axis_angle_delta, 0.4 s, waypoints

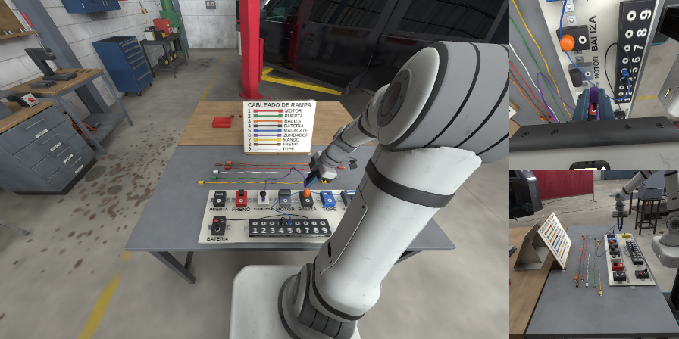R 435 -64 1041, 0 33 -94, -100 0 0, 13. Base. Head 0 46. Camera 3 150 1561, 70 0 -72, 0 -100 0

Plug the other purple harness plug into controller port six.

position: -8.2 1.8 -4.7; rotation: 1.00 0.05 0.00 13.5; gripper: 0.0
base: 0.0 0.0 -0.1
